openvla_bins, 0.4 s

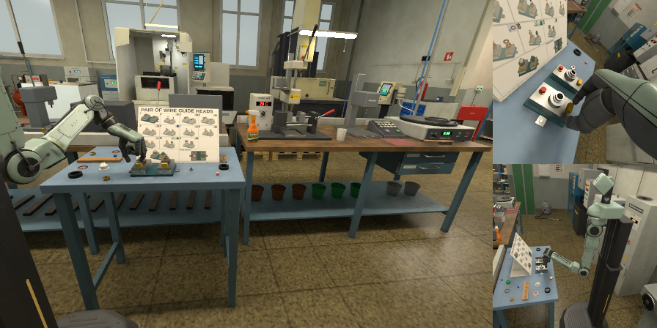R -495 -24 1027, -5 93 37, 99 -1 15, 19, tips 19 30 149, 20 83 150, 8 52 89, -14 48 80. Base. Camera 1320, 5 -93 -37

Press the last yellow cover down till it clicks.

137 140 134 128 128 128 30 128 130 128 128 125 127 128 128 127 128 128 127 128 128 128
